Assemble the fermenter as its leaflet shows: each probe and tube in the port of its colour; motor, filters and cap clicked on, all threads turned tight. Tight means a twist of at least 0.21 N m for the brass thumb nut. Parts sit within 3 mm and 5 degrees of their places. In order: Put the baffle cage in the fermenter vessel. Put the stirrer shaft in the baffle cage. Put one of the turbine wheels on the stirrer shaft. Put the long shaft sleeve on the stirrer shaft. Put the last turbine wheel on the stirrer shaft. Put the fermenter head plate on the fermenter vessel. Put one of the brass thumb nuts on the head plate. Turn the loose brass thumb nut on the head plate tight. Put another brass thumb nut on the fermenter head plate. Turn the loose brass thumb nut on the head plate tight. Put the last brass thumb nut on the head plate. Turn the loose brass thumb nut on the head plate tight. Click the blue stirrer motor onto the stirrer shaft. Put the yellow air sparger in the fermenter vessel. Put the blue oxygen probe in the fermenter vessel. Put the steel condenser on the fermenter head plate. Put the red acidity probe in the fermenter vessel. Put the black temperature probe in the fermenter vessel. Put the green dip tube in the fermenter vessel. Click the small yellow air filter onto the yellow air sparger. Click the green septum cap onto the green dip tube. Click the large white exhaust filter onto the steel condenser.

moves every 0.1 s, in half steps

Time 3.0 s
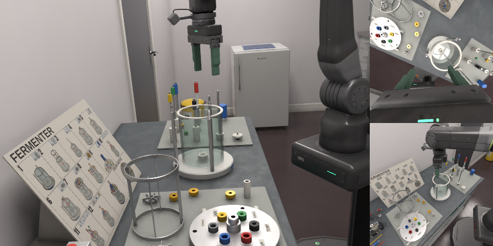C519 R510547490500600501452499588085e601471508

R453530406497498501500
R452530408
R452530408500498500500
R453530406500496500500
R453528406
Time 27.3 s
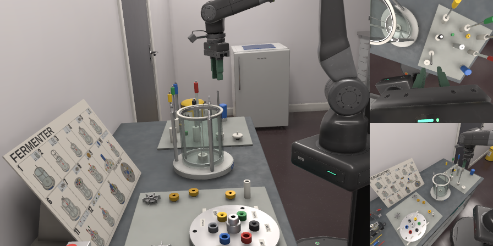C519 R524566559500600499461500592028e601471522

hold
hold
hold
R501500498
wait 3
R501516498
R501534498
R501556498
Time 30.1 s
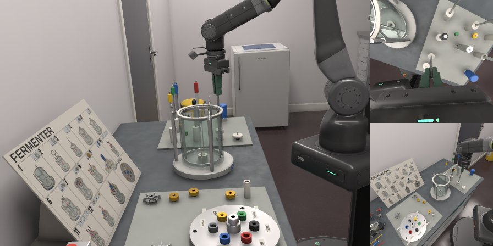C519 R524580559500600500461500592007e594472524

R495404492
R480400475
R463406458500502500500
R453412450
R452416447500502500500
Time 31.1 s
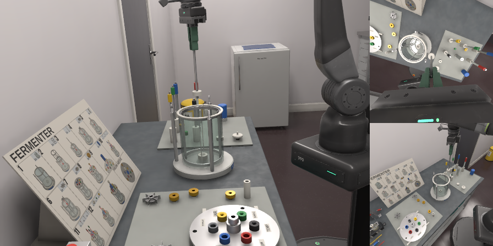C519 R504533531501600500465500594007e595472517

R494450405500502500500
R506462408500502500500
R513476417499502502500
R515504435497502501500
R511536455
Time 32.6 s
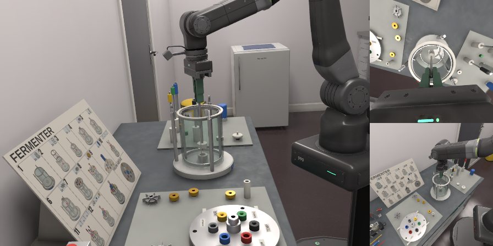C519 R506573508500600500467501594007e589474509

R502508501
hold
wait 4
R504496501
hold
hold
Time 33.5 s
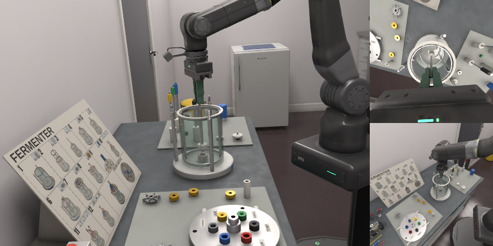C519 R506573508500600500467501594007e589474509

hold
R502506501
R502514501502502501500
R502518501
R500516500
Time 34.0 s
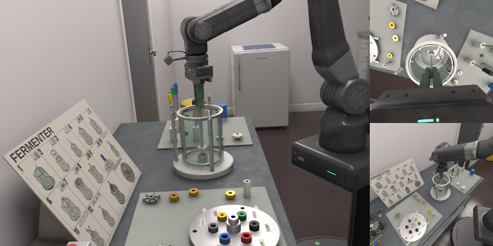C519 R506576508500600500467500595007e588474509

R502516501
R502516501
R502510501
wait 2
R503500499500500500521
hold
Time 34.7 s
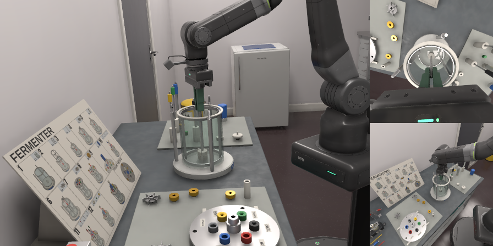C519 R505579508500600500467500595007e586475509

hold
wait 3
R502498501
hold
hold
R502480501
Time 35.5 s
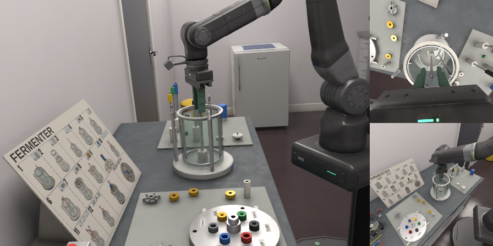C519 R506579508500600500467500595028e586475509

R503458499
R503436499
R500428494500500500530
R495446470500498500500
R488476444500496500500
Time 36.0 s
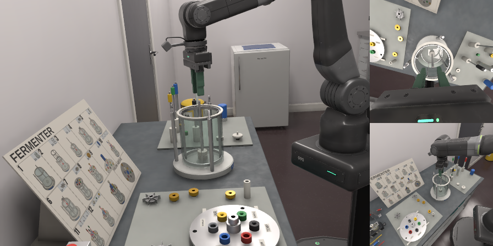C519 R505565506500600500467500594028e591473509

R480510419500496500500
R477530405500496500500
R476538401500496500500
R476538401500496500500
R478540401497496501500
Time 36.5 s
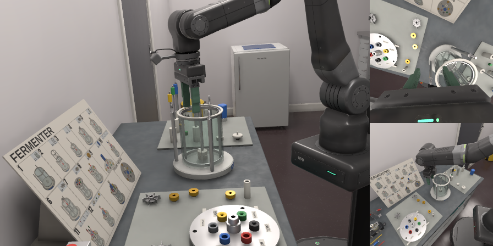C519 R498572481501600501463499593058e582478499

R478542403497494501500
R477544405
R477548405500496500500
R479548406500496500500
R479548406497496501500
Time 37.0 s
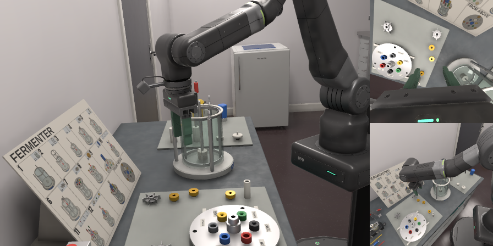C519 R492583458501600501460499592058e570487484

R479548406497496501500
R479548406499496502500
R478548408499494502500
R478546408
R478546408498496499500
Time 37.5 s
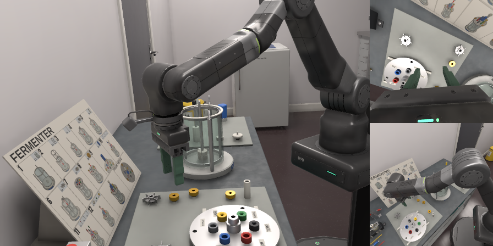C519 R485598429500600501456500590058e561502468

R478548408498496499500
R478546414499496502500
R481540422499496502500
R485530438
R488524453497498501500
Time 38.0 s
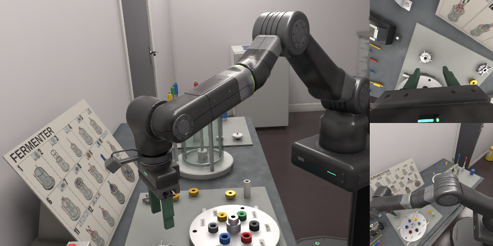C519 R479609407500600501453500588058e554521454

R493514469
R496508481500498500500
R498502493
hold
hold
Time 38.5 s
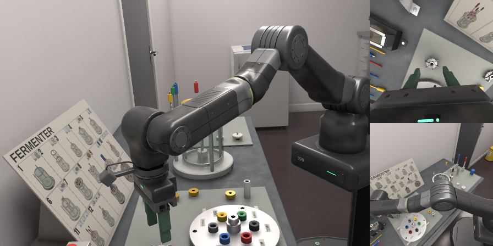C519 R478612402500600500452500588058e553527450

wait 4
R500498504
hold
hold
hold
R502510501
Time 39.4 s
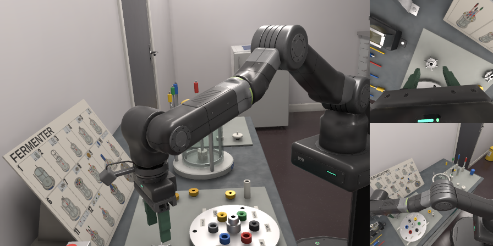C519 R478612402500600500452500588058e553527451

R502526501498498499500
R501542503498496499500
R499546502
R501540503499498502500
R501532503
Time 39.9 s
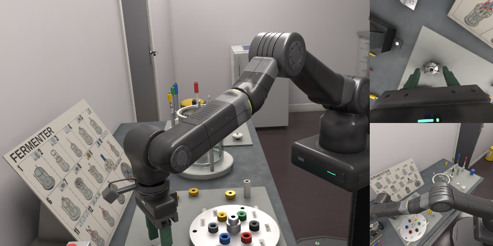C519 R478622402500600500450500587058e551531449

R501518503
R502510501
R502502501
hold
R501498503500500500472
R501498503
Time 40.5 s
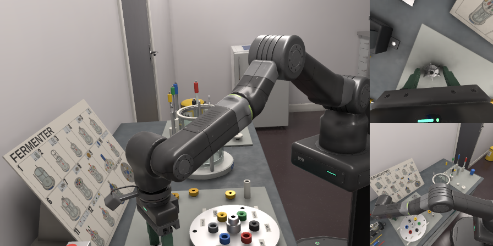C519 R478625402500600499450500586058e551532449

hold
hold
hold
hold
hold
hold
R501498503500500500505
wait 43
R502482501
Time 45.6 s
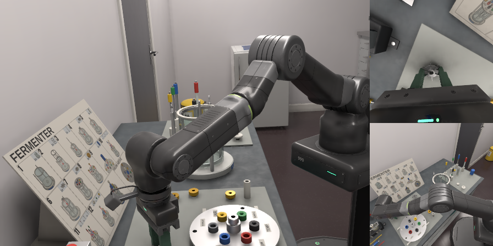C519 R478625402500600500450500586035e551532449

R501464503
R505438519
R509422538
R515424562500502500500
R520438581
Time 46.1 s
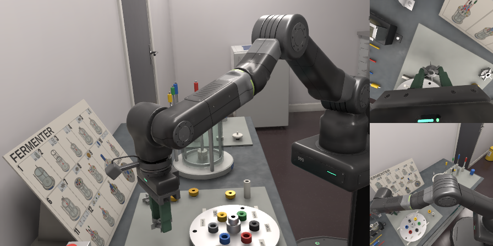C519 R479612407500600499450500586035e554519455

R521446590
R523446590
R523446589500502500500
R522446588
R523448590501502498500
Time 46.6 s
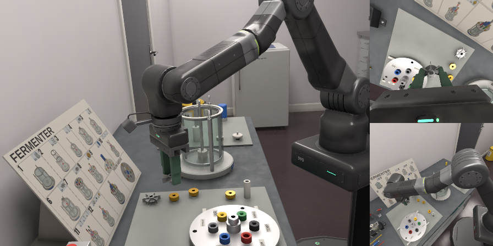C519 R485596433499600499451501587035e562499471

R522452592
R522454592
R524456593502502501500
R524456593
R524456593
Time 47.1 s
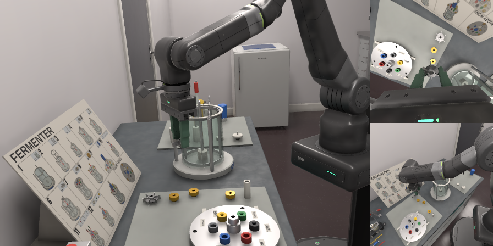C519 R491585456500600499452500588035e571486486

R524456593
R524456593501502498500
R526458594
R526462594502502501500
R527464592502502501500
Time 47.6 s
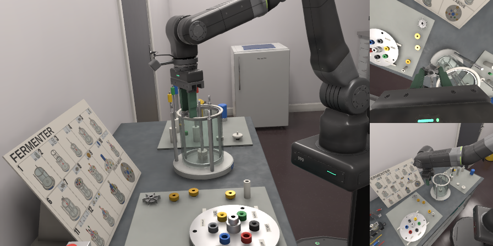C519 R497574481500600499453501588035e582478500

R527464592
R527468586500502500500
R524474576
R522484560
R516494547
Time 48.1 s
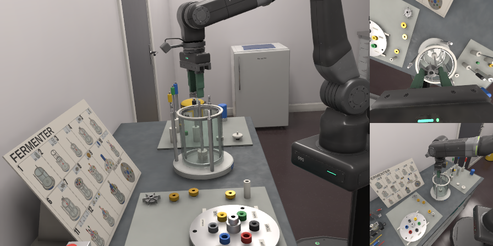C519 R504566505500600499455501589035e591473509

R511504528
R506510513
hold
R502502501
hold
hold
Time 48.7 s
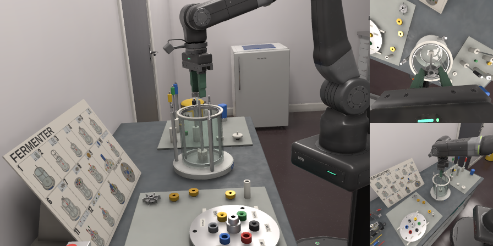C519 R505567509500600500455500589035e591473510

hold
hold
R503498499
R503498497
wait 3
R500506500
R500514500500502500500
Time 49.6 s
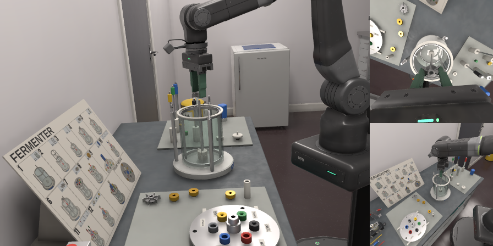C519 R506568508500600500455500589035e591473510

R500518500
R502518501
R503522499
R503532499
R503552499
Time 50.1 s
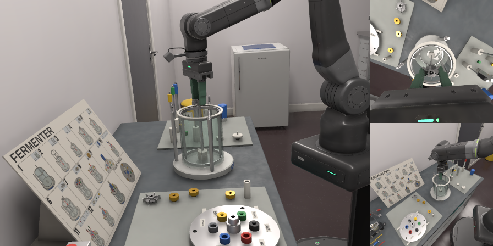C519 R505574508500600500455500590035e588474509

R502568501
R502564501
R502548501
R503532499
R503520499
